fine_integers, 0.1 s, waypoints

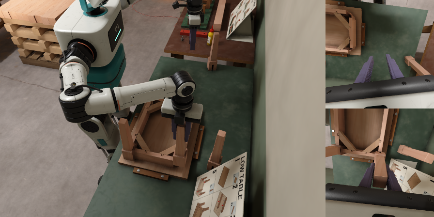R 467 -394 1031, 1 0 -100, 99 -13 1, 32. L 475 127 1093, 0 0 -100, -12 99 0, 41. Base. Camera 495 -935 1765, -11 67 -73, 99 14 -3
46723,-39362,103091,23546,20716,49,3199,47483,12711,109285,-1888,31314,17,4124,0,0,0

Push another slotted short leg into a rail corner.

46596,-39235,102191,23615,20706,-35,101,47471,12728,109285,-1803,31345,-25,4124,-5,-1,-4
